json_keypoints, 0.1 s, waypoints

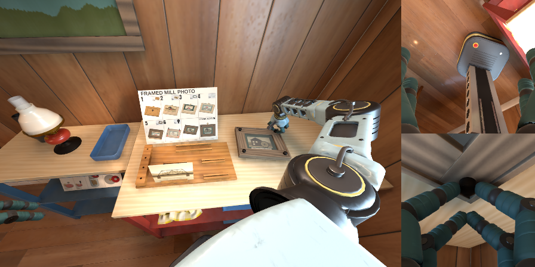R 308 -766 54, -4 -42 -91, 100 -2 -3, 13, tips 19 -15 129, 19 14 129, -19 4 130, -19 -7 130. L 393 278 267, 0 0 -100, 32 -95 0, 112, tips 19 66 131, 19 -66 131, -19 -66 131, -19 66 131. Base. Head -36 46. Camera 117 -47 618, 56 -41 -72, -59 -81 0
{"right": {"points": [312.9, -715.4, 162.8, 291.8, -765.5, 54.6, 325.0, -766.1, 53.5], "thumb": [18.9, -15.0, 129.1], "index": [18.6, 14.4, 129.1], "middle": [-18.6, 4.2, 130.2], "ring": [-18.6, -7.5, 130.3]}, "left": {"points": [393.1, 278.0, 386.8, 413.9, 215.6, 266.8, 372.1, 340.5, 266.9], "thumb": [18.6, 66.1, 131.0], "index": [18.6, -66.1, 131.0], "middle": [-18.6, -66.1, 131.0], "ring": [-18.6, 66.1, 131.0]}, "base": [0.0, 0.0, 0.000], "head": [-0.633, 0.810]}

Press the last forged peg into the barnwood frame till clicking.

{"right": {"points": [312.6, -718.1, 178.0, 290.4, -768.9, 70.1, 325.6, -769.5, 68.9], "thumb": [18.8, -17.1, 128.9], "index": [18.6, 16.2, 128.7], "middle": [-18.6, 6.4, 130.0], "ring": [-18.6, -9.4, 130.0]}, "left": {"points": [393.2, 277.0, 387.4, 413.3, 214.4, 267.3, 372.9, 339.8, 267.5]}, "base": [-0.2, -0.4, 0.000], "head": [-0.629, 0.809]}
